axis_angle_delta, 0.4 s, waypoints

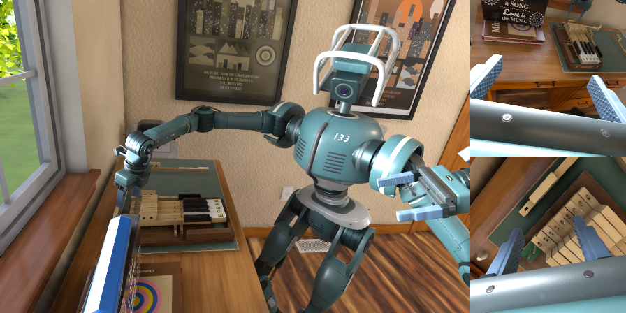R 622 -337 118, 10 -22 -97, -89 -46 2, 63. L 299 291 357, 59 -70 -41, -74 -67 9, 110. Base. Camera 919 441 631, -64 -67 -39, -75 65 11

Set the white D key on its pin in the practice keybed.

right position: 1.6 -4.0 -2.0; rotation: -0.05 -0.07 1.00 29.5
left position: 0.0 0.0 0.0
base: 0.0 0.0 0.0
